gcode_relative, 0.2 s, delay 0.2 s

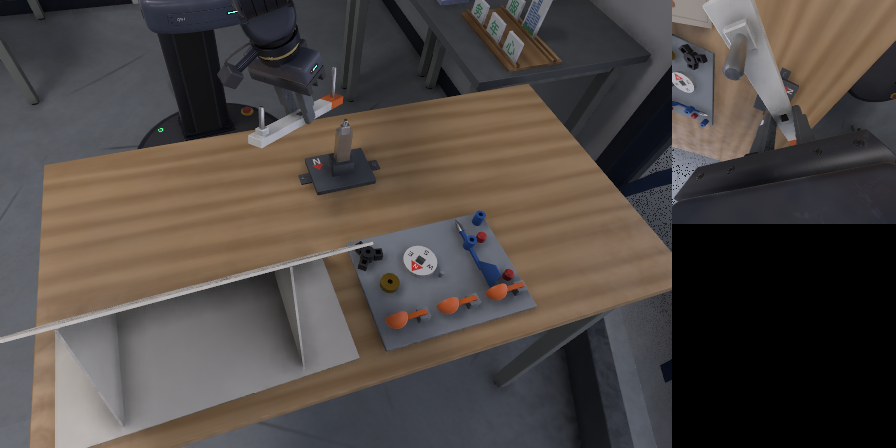R 616 86 159, 3 25 -97, -80 -57 -17, 26. Base. Camera 1158 -113 665, -50 27 -82, 39 92 7

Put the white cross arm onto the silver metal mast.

G91 G1 X4.9 Y14.8 Z4.9 A2.0 B2.7 C-7.8 S0.5
